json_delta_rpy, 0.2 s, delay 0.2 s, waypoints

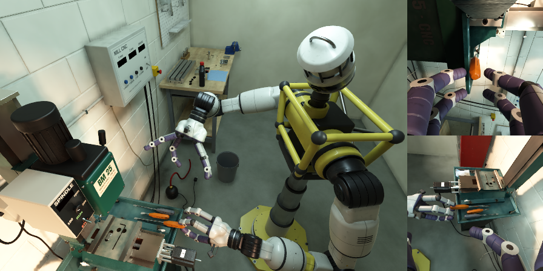R 718 122 292, 41 58 -70, 90 -39 21, 202, tips 29 -158 208, 29 164 206, -29 -3 223, -29 -164 206. L 680 270 35, 90 -43 -12, 12 -3 99, 42, tips 30 33 234, 29 -34 234, -29 -33 235, -29 33 235. Camera 595 816 1065, -1 -76 -64, -100 2 0

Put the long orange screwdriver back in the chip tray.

{"right": {"position": {"x": -0.3, "y": 0.2, "z": 0.5}, "thumb": {"thumb_x": 0.0, "thumb_y": 0.2, "thumb_z": 0.3}, "index": {"index_x": 0.0, "index_y": 0.2, "index_z": 0.4}, "middle": {"middle_x": 0.0, "middle_y": -0.5, "middle_z": 0.1}, "ring": {"ring_x": 0.0, "ring_y": -0.2, "ring_z": 0.4}}, "left": {"position": {"x": -28.6, "y": 6.7, "z": -2.1}, "rotation": {"roll": -0.5, "pitch": 0.0, "yaw": 0.1}, "thumb": {"thumb_x": 0.0, "thumb_y": -0.1, "thumb_z": 0.1}, "index": {"index_x": 0.0, "index_y": 0.4, "index_z": 0.1}, "middle": {"middle_x": 0.0, "middle_y": -0.5, "middle_z": 0.1}, "ring": {"ring_x": 0.0, "ring_y": 0.5, "ring_z": 0.1}}}
